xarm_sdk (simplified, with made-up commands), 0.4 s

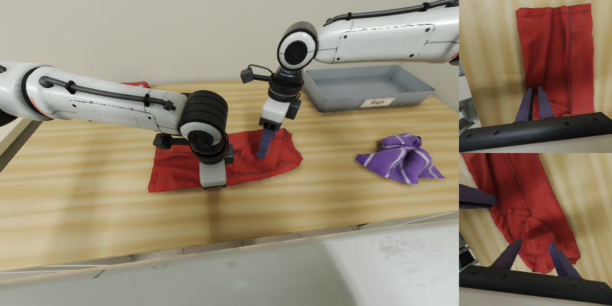R 424 -155 61, -5 4 -100, 83 -55 -6, 74. L 351 5 25, 15 0 -99, 99 0 15, 13. Base. Head -7 54. Camera 142 -9 433, 58 -7 -81, -12 -99 0
right.set_servo_cartesian([424.4, -155.4, 61.1, -176.4, 0.0, 56.3])
right.set_gripper_position(489)
left.set_servo_cartesian([351.3, 5.1, 24.6, 171.6, 0.1, 89.8])
left.set_gripper_position(87)
base.move(0.0, 0.0, 0.0)
head.move(-6.9, 54.4)

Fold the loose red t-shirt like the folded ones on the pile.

left.set_servo_cartesian([354.4, 4.5, 17.9, 172.6, 0.0, 89.8])
left.set_gripper_position(154)
base.move(-0.2, 0.0, 0.0)
head.move(-6.7, 54.3)
